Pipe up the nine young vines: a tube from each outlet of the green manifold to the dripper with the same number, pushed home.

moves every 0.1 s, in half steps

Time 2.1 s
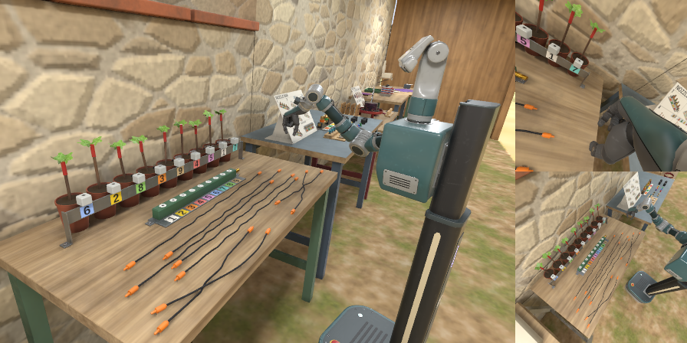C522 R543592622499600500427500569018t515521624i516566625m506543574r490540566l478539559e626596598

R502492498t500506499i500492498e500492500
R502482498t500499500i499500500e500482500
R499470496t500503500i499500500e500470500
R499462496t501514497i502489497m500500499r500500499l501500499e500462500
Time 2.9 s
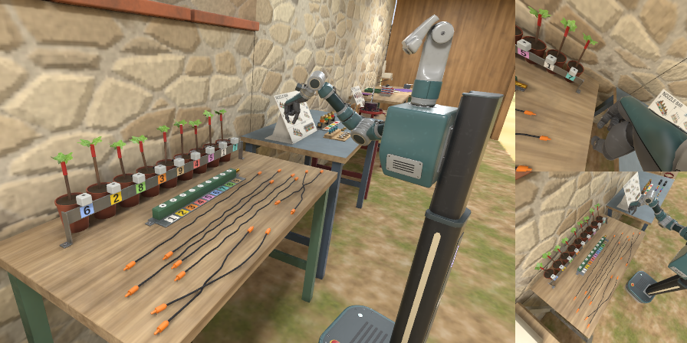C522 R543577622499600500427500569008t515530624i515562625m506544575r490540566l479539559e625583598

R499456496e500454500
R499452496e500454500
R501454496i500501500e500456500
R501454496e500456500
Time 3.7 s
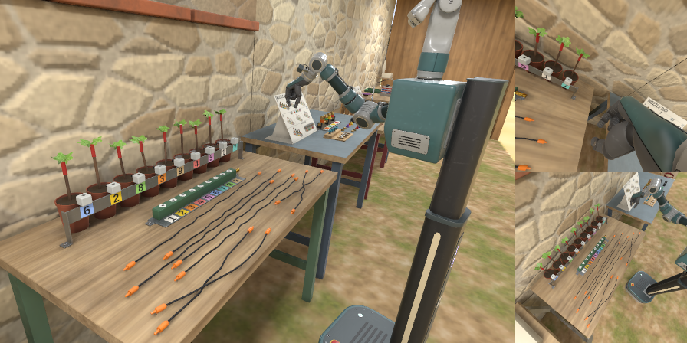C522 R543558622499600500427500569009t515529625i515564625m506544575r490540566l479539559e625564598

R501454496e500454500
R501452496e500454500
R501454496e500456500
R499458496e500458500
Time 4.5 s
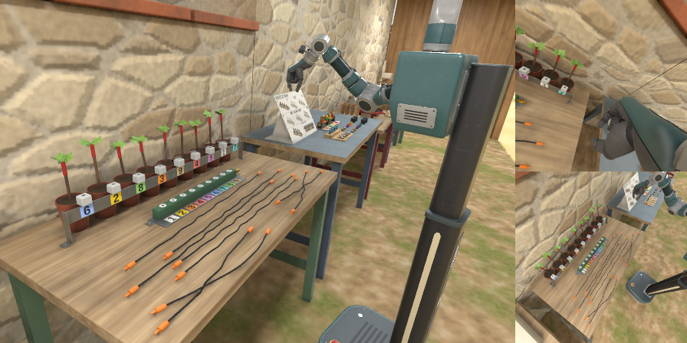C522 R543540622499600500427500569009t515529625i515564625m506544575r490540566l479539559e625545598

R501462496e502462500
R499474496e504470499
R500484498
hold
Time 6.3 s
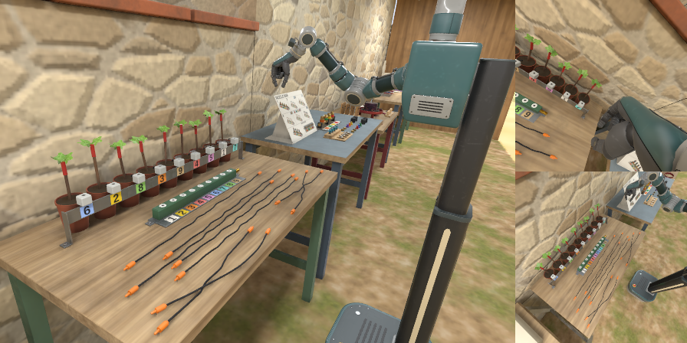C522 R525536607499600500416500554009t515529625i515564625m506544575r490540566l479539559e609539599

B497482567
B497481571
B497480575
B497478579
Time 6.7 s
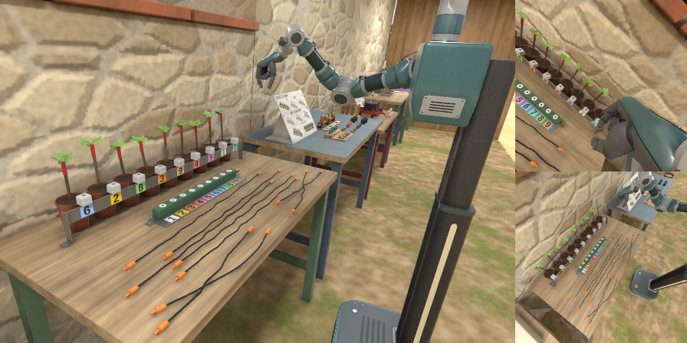C522 R506535585499600500406500534009t515529625i515564625m506544575r490540566l479539559e592539596

B497477582
B497477585
B497477586
B497476587
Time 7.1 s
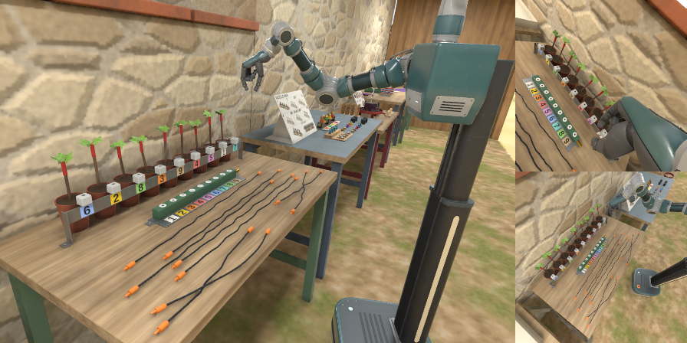C522 R493535557500600500401500510009t515529625i515564625m506544575r490540566l479539559e574539588

B497476588
B496476588
B496476588
B496476586
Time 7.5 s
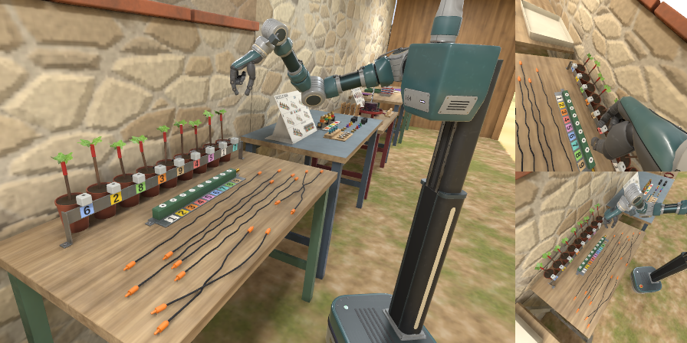C522 R487535525500600500401500485009t515529625i515564625m506544575r490540566l479539559e557539576

B497477585
B497478582
B497478579
B497479576
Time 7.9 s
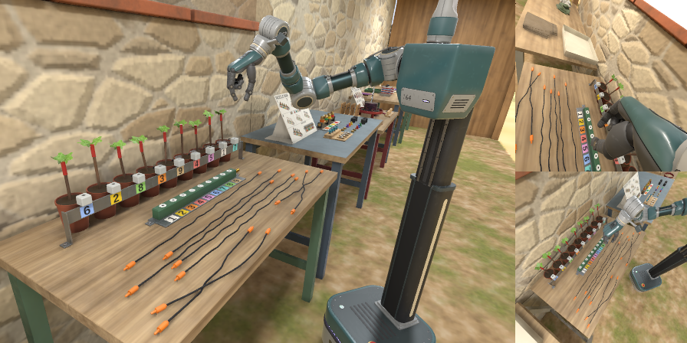C522 R488536494500600500408500461009t515529625i515564625m506544575r490540566l479539559e544539561

B497480572
R504498499 B497482567
B497483562
B498485557
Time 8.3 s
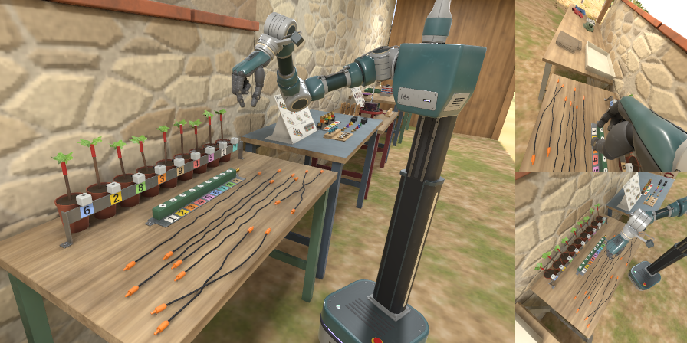C522 R494535473500600500416500446009t515529625i515564625m506544575r490540566l479539559e537539546

B498486551
B498488544
B498490538
B498492531
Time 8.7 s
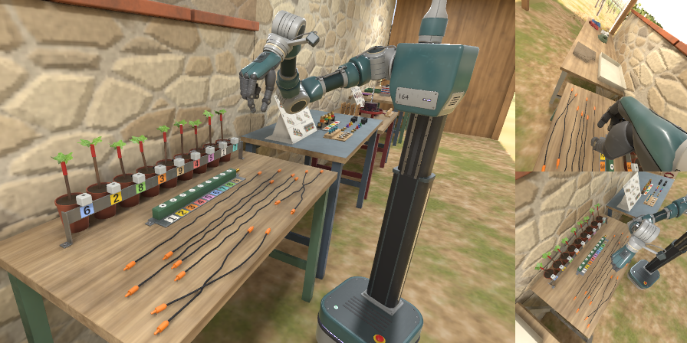C522 R502535454500600499425500433009t515529625i515564625m506544575r490540566l479539559e533539535

B498493524
B499495517
B500497510
hold
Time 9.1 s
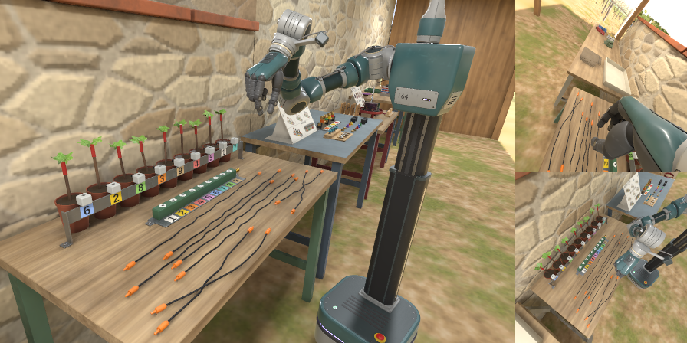C522 R506535449500600499429499429009t515529625i515564625m506544575r490540566l479539559e532539531

hold
hold
hold
hold
hold
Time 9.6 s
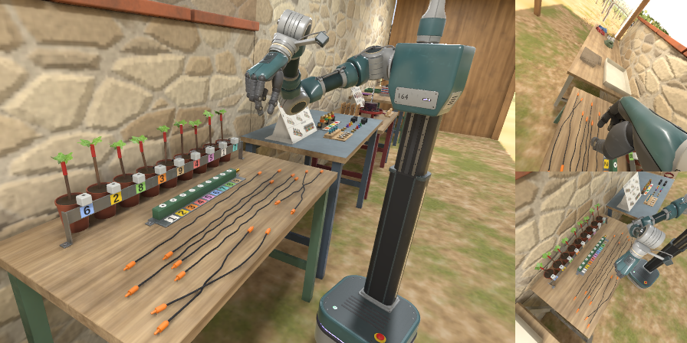C522 R506535448500600499429500429009t515529625i515564625m506544575r490540566l479539559e532539531

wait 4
R500500500500500502500
R495502497500498508500
R489504496499494515500e493496516
R483506495498490521500e491496524
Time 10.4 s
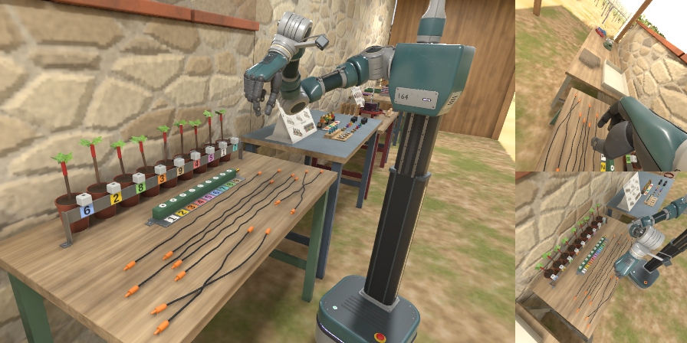C522 R504536448496600499430497429009t515529625i515564625m506544575r490540566l479539559e532539532

R476506495497488527500e490496531
R474512493499484533500e489496537
R472516492500478539500e487494546
R470520494503474544500e486494552
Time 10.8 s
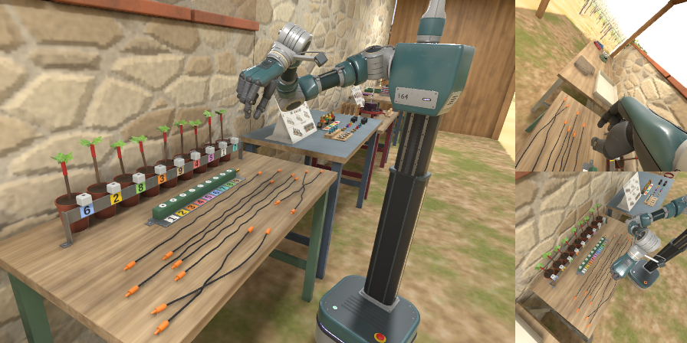C522 R497538446472596497442481421009t515529625i515564625m506544575r490540566l479539559e529538540

R473524496504470546500e488492558
R479530498506466548500e489490564
R486540503508460549500e490486570
R494552509511454551500e493486575
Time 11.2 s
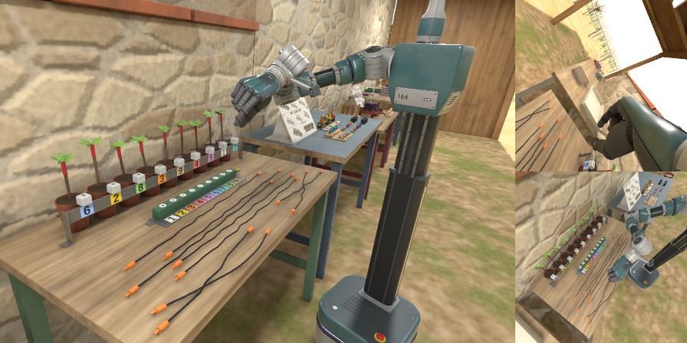C522 R490544446443581491472470409009t515529625i515564625m506544575r490540566l479539559e527535552

R503564516514450548500e496484578
R514576528518448545500e498478580
R525586540519446541500e503476581
R538594553520444535500e507474582
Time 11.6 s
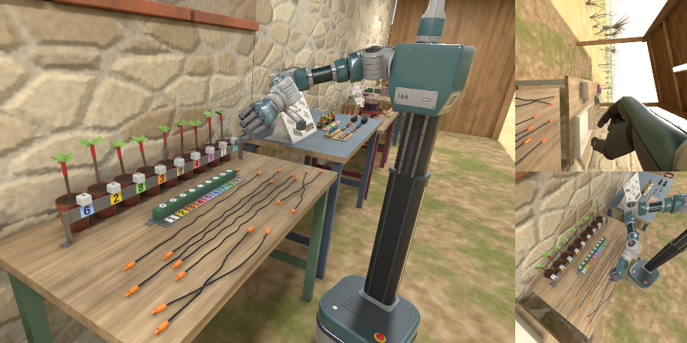C522 R491559450425561474516479404009t515529625i515564625m506544575r490540566l479539559e527531569

R551602567520442528500e511474581
R561604579519442523500e514472579
R572604591517444515500e517472574
R580596600514446507500e521472569
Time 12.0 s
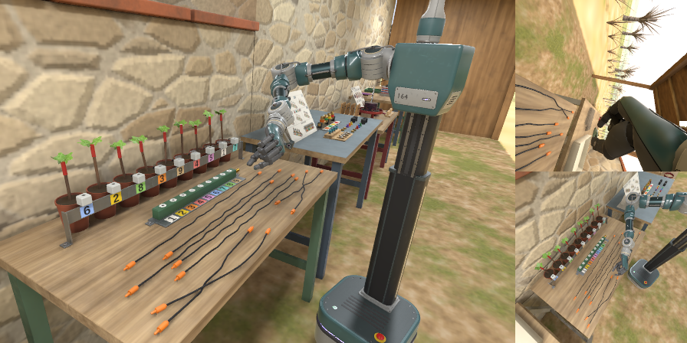C522 R503580466430552452556498417009t515529625i515564625m506544575r490540566l479539559e530526585

R588588606513450501500
R590576606510454498500
R589562602507458494500
R585548595504464491500
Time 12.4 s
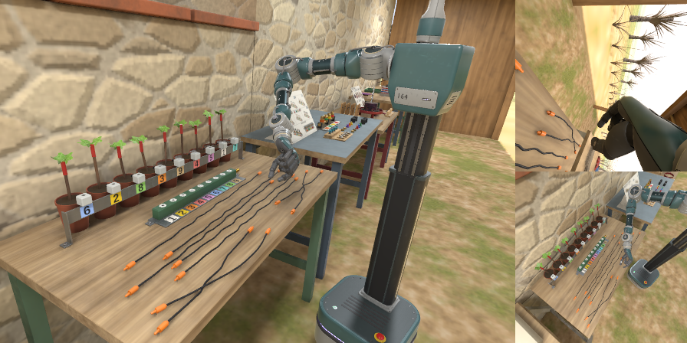C522 R519595485446555436578504437009t515529625i515564625m506544575r490540566l479539559e535520598

R579536586502470491500
R570526573502476491500
R557518558500482492500
R543510542500486492500
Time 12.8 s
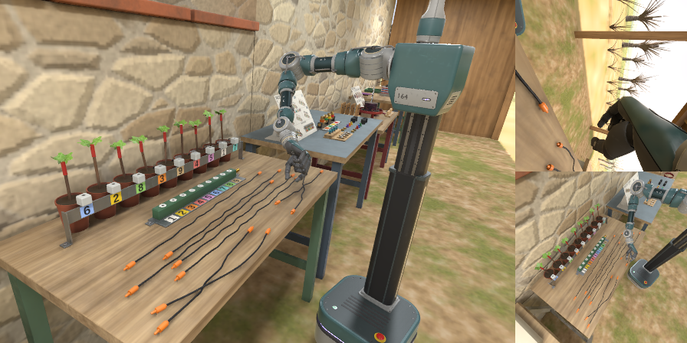C522 R536603503465559428590499456009t515529625i515564625m506544575r490540566l479539559e539517606

R528506527
R515502511500496498500
hold
hold
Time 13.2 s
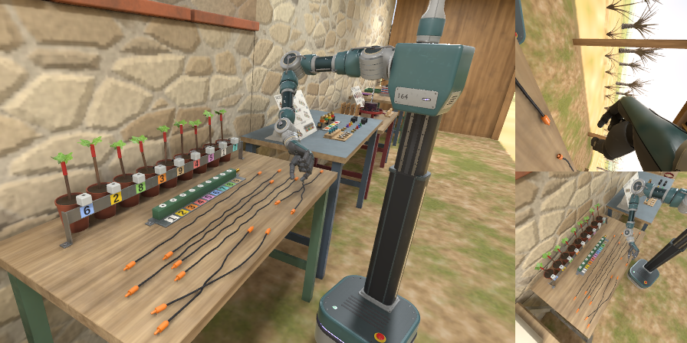C522 R540604507469560426591497459009t515529625i515564625m506544575r490540566l479539559e540516608

hold
hold
R504498499
hold
hold
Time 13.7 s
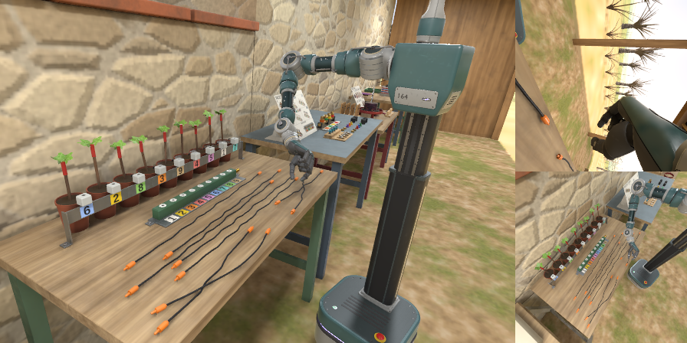C522 R540604506469560426591497459009t515529625i515564625m506544575r490540566l479539559e540516607

R502500500
R502512500
R502530498
R502558498
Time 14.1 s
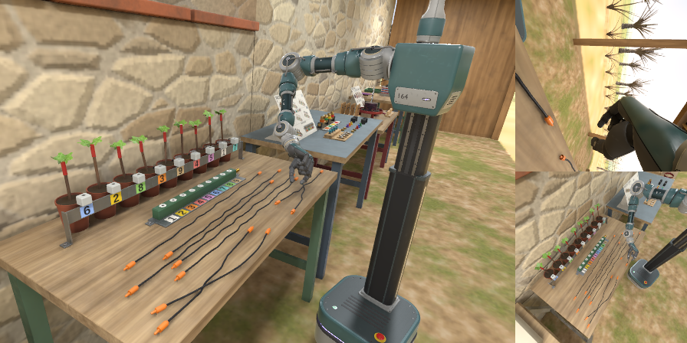C522 R540609506469560426591497459009t515529625i515564625m506544575r490540566l479539559e539518606

R502580498
R502594498e482554455
R500594498500502500500e486558452
R500582500
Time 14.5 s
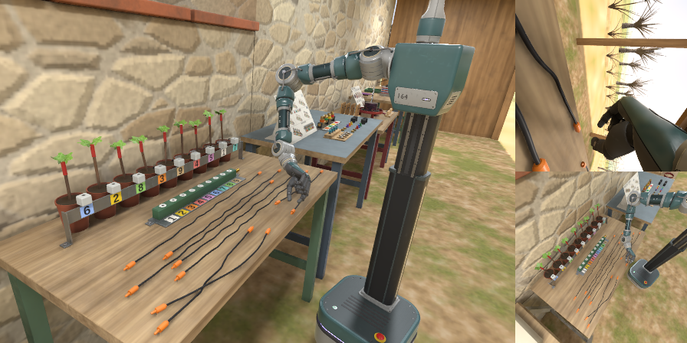C522 R539628505469560426591496459009t515529625i515564625m506544575r490540566l479539559e536529597

R502564500
R504542501
R504524501
hold
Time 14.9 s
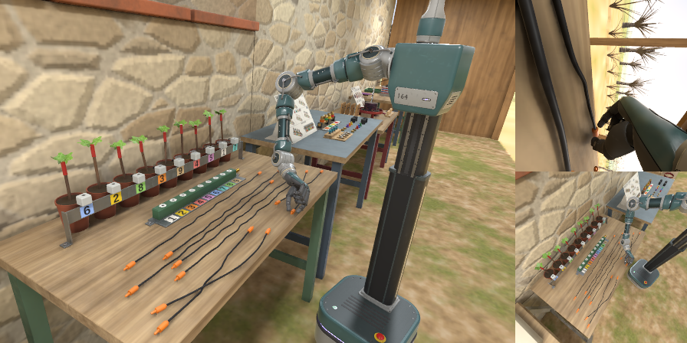C522 R539636506469560426591496458009t515529625i515564625m506544575r490540566l479539559e536536593

hold
R502498500
hold
R502500500
R502502500
R502504500
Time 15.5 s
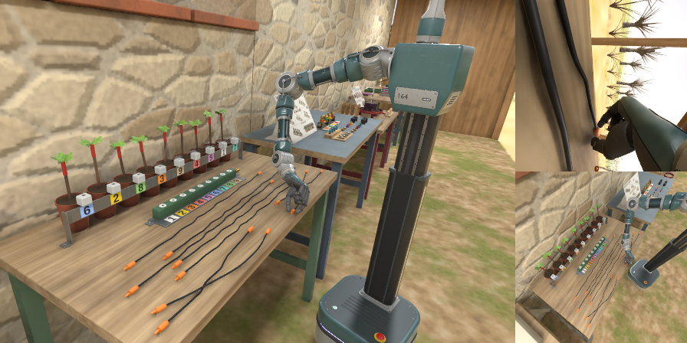C522 R539636505469560426591497458009t515529625i515564625m506544575r490540566l479539559e536536592

R502506500
R504506499
R504508499
R502498500
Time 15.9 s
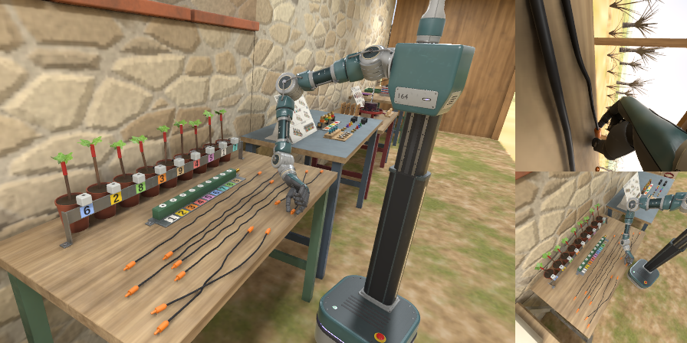C522 R539637505469559426591496458010t513529625i515563625m506544575r490540566l479539559e536537592

Rt503500499
Rt504500499
Rt502500499
Rt502500500
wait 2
R502504502
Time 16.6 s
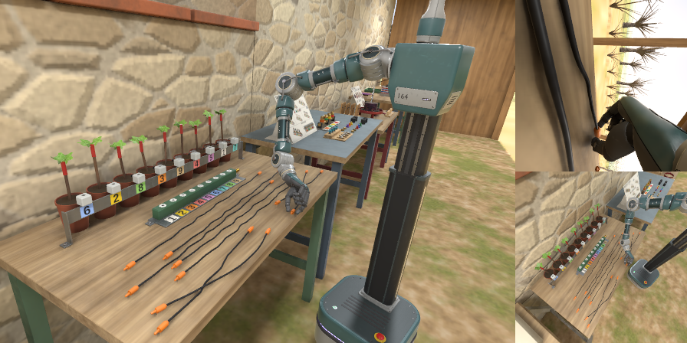C522 R539637505469560426591497458010t514529624i515564625m506544575r490540566l479539559e536537592

Rt503501501
hold
R502504500
hold
Rt505500500
Rt503506500i500496500
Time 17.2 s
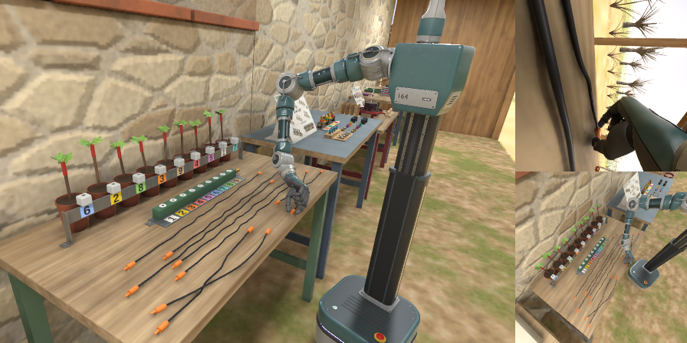C522 R539637506468560426591497458009t513529624i515564625m506544575r490540566l479539559e536537592

Rt502506500
hold
Rt502507500i501494500
R502500500t502506500
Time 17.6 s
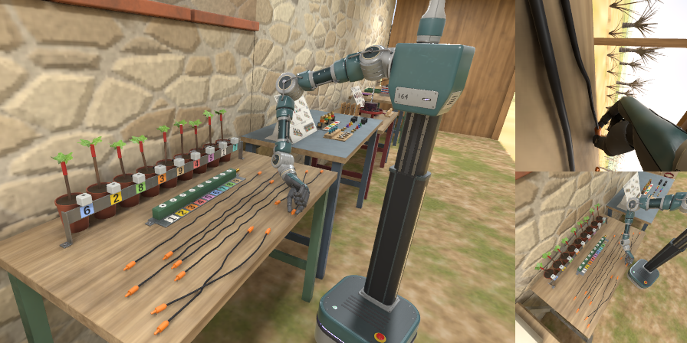C522 R539637505469560426591496459002t513535625i515561626m506543575r490540566l479539559e536537592

R500492500t502506500i501494500
R500478500502500500500t502504498i501495498
R500460500504496499500t502511496i502489496m500500498r500500498l500500498
R496446501511492496500t501512496i502488496m500500497r500500497
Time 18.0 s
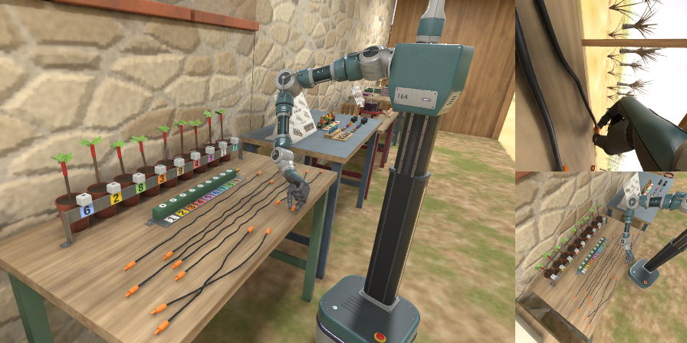C522 R539631506470562427592497460000t515536625i516559626m506544574r490540565l479539559e536534594

R491438504521484492500t500510497i501491497l501500497
R485438505530476488500t500510497i501491497m500500497r500500497
R479444508540472486500m500500497r500500497l501501497e474434473
R476448511547468488500t502512496i502489496m500500497e477446468
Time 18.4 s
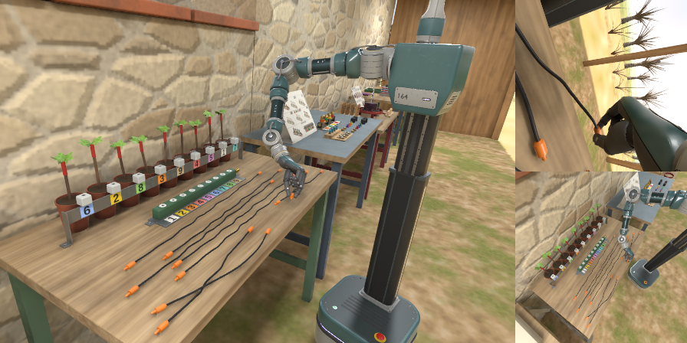C522 R536620508487579440597496475000t514536625i516559626m506544570r490540562l479540555e531520591

R474448514553464491500t502514495i502487495m500500497r500500497l500500498e477458458
R472446514558462494500t502515495i502485495m500500497r500501497l500500498e477470448
R472444512561462499500t502517494i503483494m500500497l500500498e477482437
R474444512562462503500t502518493i503482493m500500497r500501497l500501498e477486427
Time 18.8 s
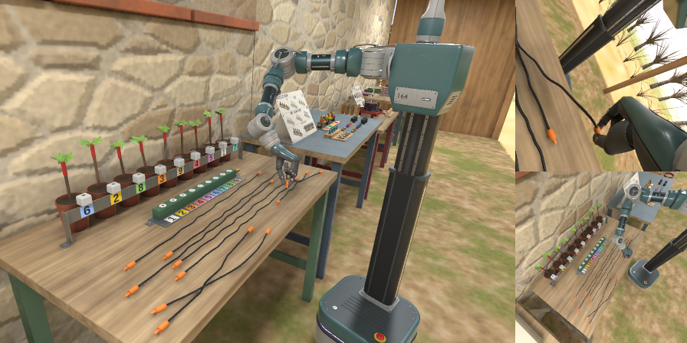C522 R530610512501597474600499501000t514537624i516559626m506544567r490541559l479540553e527513582

R476446511560462506500m500500497l500501498e479482421
R476446511559460508500m500500497r500501498e483486418
R476454511555458511500l500501499e485490409
R476462513550456514500
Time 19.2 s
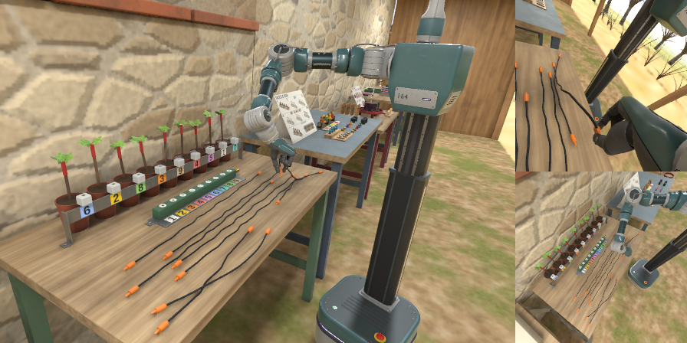C522 R524600516495599514596500528000t514537624i516559626m506544564r490541556l478541551e523510566

R479474515542450516500m500501499r499502499
R479486519534444515500
R478500521528440515500
R478506523522436516500e499508467
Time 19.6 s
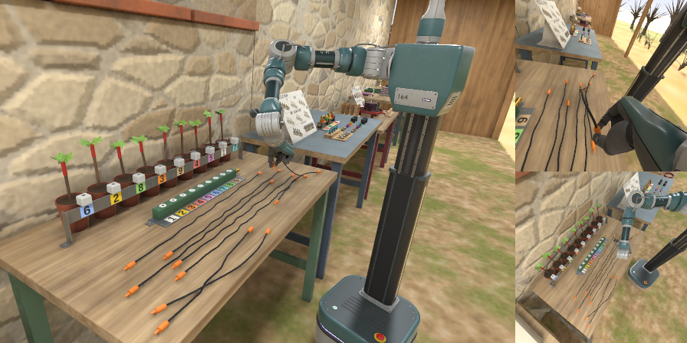C522 R519597520478593529581501559000t514537624i516559626m506545563r490543556l478542551e522507553

R479510525518434517500e500510482
R479510525514434518500
R477510525512436518500t501516494i503484494
R479510525510438520500t501518493i503482493
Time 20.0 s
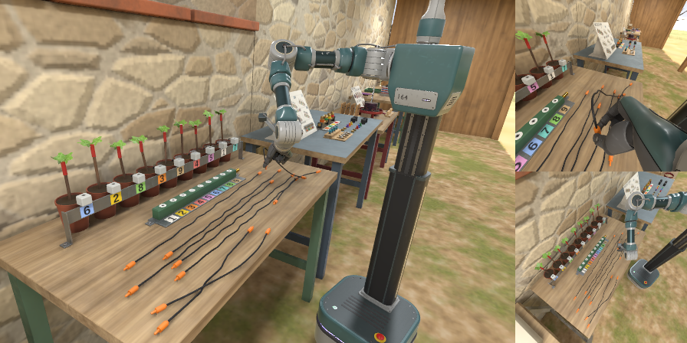C522 R511600526451585521540500592000t514537624i516559626m506545563r490543556l478542551e523507550

R481510524508444519500
R484506520504452518500
R487504515502464512500t501513496i502487496
R492502510502478508500t501508497i502492497
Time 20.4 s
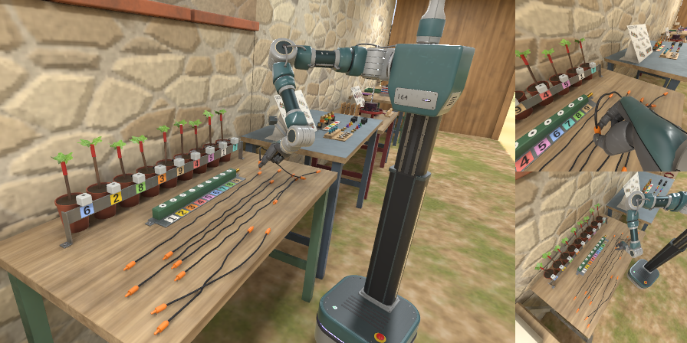C522 R507601529438578506510500600000t514537624i516559626m506545563r490543556l478542551e523507552

R497500505501490504500
Rt501508498i502491497
hold
R504500501
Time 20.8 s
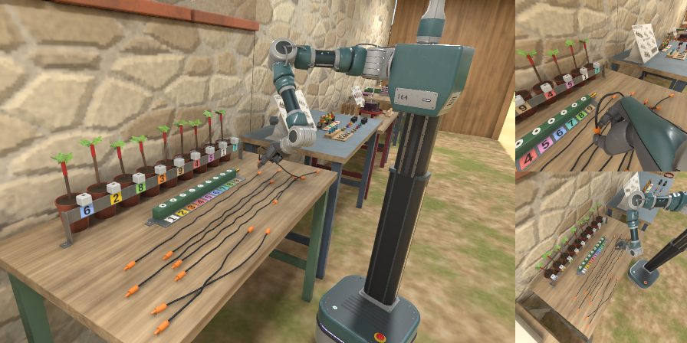C522 R506601529437578505507500600001t514536624i516559626m506545563r490543556l478542551e522506552

hold
B501500500
B508502501
B520506502
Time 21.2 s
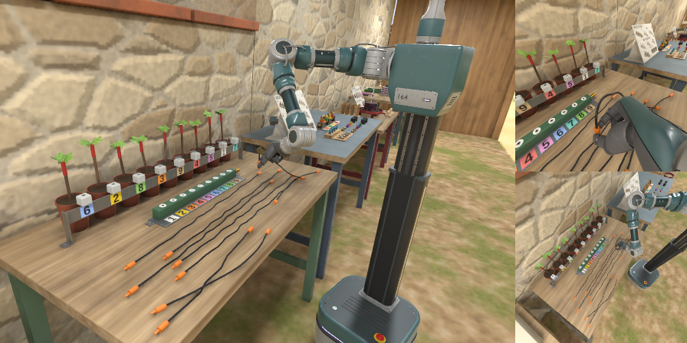C522 R506601528437577504507500600001t514537625i516560626m506545563r490543556l478542551e522507552

B532510503
B540512504
B541512505
B536510504
